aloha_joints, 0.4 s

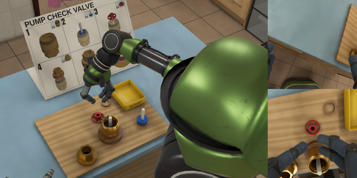R joints -5 27 61 37 -72 107, 657 -110 123, 2 -2 -100, -33 -94 1, 18, tips 0 -17 144, 12 17 146, -12 18 146. L joints 26 -1 84 67 -85 53, 533 256 101, 53 -27 -81, 6 -93 35, 126, tips 0 75 145, 12 -74 147, -12 -74 147. Torso joints 829. Camera -38 517 1128, 46 -53 -71, -73 -68 4
[0.454, -0.018, 1.469, 1.175, -1.481, 0.934, 1.00, 0.000, 0.075, 0.145, 0.012, -0.074, 0.147, -0.012, -0.074, 0.147, -0.087, 0.480, 1.061, 0.642, -1.258, 1.872, 0.14, 0.000, -0.017, 0.144, 0.012, 0.017, 0.146, -0.012, 0.018, 0.146, 0.829]

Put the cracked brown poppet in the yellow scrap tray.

[0.454, -0.017, 1.468, 1.175, -1.480, 0.934, 1.00, 0.000, 0.075, 0.145, 0.012, -0.074, 0.147, -0.012, -0.074, 0.147, -0.127, 0.378, 1.275, 0.603, -1.440, 1.664, 0.13, 0.000, -0.017, 0.145, 0.012, 0.016, 0.146, -0.012, 0.017, 0.147, 0.829]
